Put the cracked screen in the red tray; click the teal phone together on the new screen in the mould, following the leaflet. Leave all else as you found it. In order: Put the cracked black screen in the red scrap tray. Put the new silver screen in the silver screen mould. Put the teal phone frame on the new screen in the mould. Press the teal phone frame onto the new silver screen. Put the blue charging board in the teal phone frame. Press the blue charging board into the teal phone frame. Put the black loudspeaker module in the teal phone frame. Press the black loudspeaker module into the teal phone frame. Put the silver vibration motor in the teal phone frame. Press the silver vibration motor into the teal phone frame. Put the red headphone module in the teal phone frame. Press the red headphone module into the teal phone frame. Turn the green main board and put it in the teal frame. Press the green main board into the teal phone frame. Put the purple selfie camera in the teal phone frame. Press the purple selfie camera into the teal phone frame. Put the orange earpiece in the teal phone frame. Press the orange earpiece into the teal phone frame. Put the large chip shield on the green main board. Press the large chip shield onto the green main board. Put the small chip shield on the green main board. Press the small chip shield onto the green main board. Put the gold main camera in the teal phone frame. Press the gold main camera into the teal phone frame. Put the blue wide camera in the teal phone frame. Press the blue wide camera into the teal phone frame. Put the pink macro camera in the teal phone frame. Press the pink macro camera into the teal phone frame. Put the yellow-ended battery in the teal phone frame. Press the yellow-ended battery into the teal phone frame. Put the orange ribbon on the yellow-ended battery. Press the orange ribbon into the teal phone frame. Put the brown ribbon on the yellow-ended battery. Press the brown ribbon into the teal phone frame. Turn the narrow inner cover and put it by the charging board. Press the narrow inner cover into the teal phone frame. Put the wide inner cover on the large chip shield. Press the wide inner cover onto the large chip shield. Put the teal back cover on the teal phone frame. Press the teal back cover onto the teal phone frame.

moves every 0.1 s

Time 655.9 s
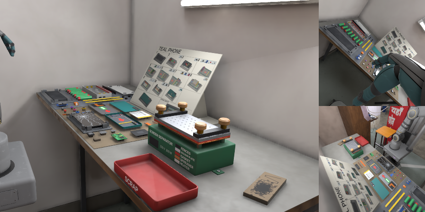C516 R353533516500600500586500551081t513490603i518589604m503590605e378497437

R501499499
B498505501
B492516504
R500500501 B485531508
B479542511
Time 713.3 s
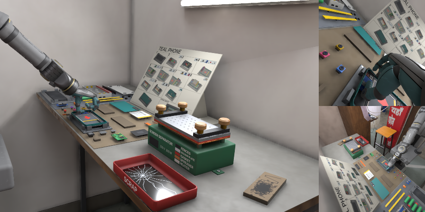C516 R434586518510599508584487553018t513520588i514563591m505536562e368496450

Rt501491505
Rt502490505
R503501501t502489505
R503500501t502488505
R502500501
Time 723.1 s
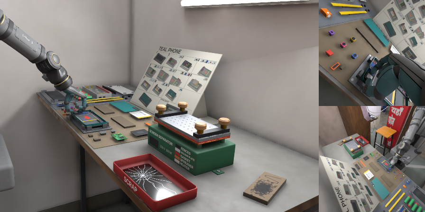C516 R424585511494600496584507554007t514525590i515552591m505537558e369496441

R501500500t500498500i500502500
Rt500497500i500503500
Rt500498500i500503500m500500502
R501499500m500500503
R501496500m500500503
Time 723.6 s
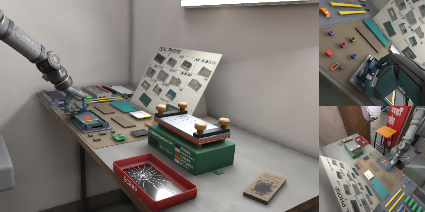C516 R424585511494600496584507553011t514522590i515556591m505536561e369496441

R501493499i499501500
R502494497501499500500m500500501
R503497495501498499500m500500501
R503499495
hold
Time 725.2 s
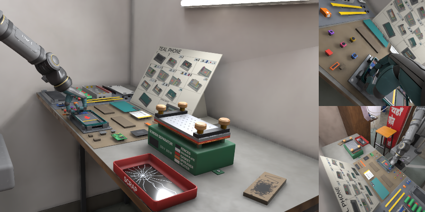C516 R424586511496600498584504554000t515529589i516544590m505536562e369496441

R500510499t500503501i500497501
R500510499
R500511499t500502502
hold
hold
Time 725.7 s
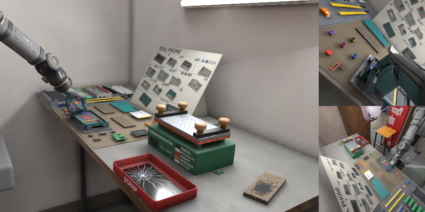C516 R424586512496600498584504554000t515533589i516542589m505536562e368496442

Rt500502502
R500509498
R500504498
R500498498t500502501
R502494496t500503501i499503502
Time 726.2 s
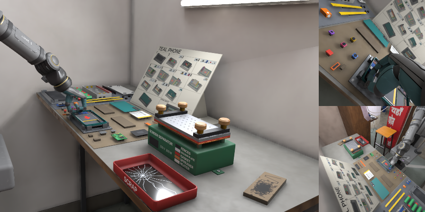C516 R424585511496600498584504554000t514533590i516543591m505536562e368496441

R503492494t500499500i499501501e504500487
R503492495t501505497i501495497m500500499
Rt502510493i503489493m500500497
Rt502514491i503486491
Rm500500497
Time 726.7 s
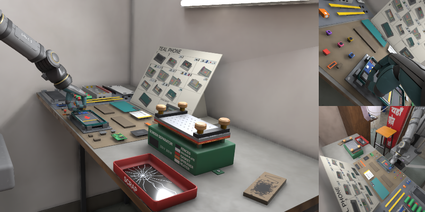C516 R425583510496600497584505554000t515534590i516542591m505537560e370496437

Rm500500497
R501499500m500500498
R499494502t502509494i502493494m499500500
R496489506t501499498i500503499m500500502
R487489517501499500500t500492501i499511501m500501503
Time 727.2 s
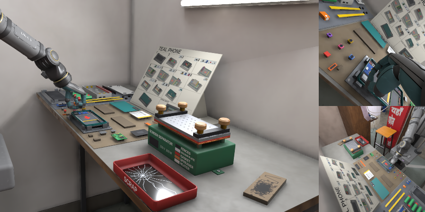C516 R424581511496600497584505554000t515534589i516544590m505537559e370496437

R479492529501499499500t500491501i499511502m500501503
R471496540m500500502
R467499545501500498500t500497500i499503500m500499502
R465500546502500498500
R466501545m500500501
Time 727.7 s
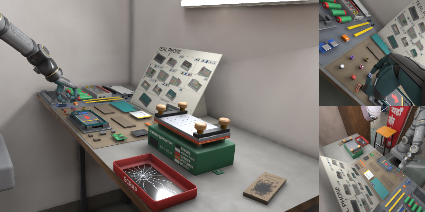C516 R411580528499600499584502555006t515526590i515553592m505536562e367496445

R472506537502500499500
R479512528501500499500
R487516517
R494516509
R498511503
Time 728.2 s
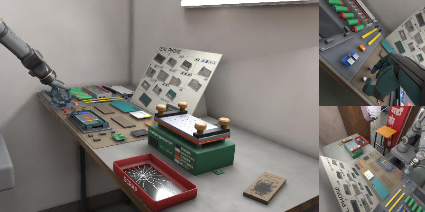C516 R403584537500600500584500555007t515526590i515553592m505537562e363497456

Rt500501500
hold
R501500499
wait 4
R501499499
hold
hold
hold
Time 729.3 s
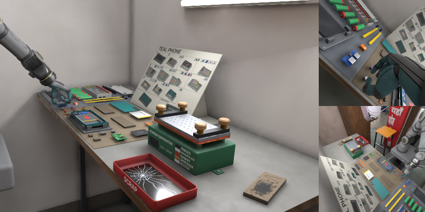C516 R403586537500600500584500555006t515527590i515553592m505537562e363497457

R501503500
R501507500
R501509500
R501509499
R501506499
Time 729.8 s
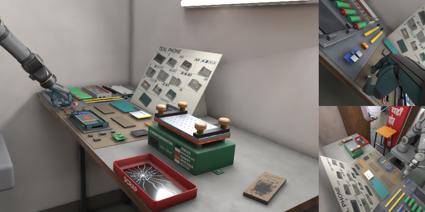C516 R403589537500600500584500555006t515527590i515553592m505537562e362498458

R501503499500499500500
hold
R501500500t500501500i500498500
Rt500503500i501496500
hold
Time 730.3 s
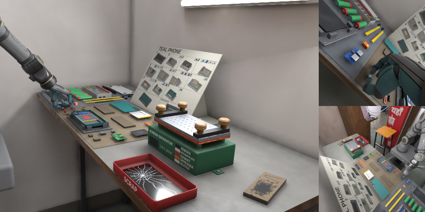C516 R403589537500600500583500556003t515528590i515551592m505537562e362498459

Rt500503500i501496500
Ri500496500
Rt500502500i500495500
Rt500499500i500499500
Rt500500499i500499499m500500499
Rm500500497
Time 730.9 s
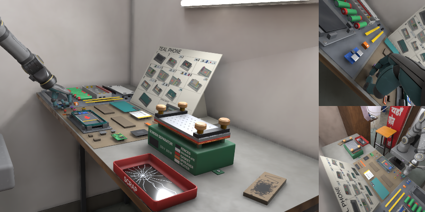C516 R403589537500600500583500556000t515529590i515548592m505537562e362498459

Rt500502499i500498499
Rm500500497
hold
hold
R501492500
R502484499
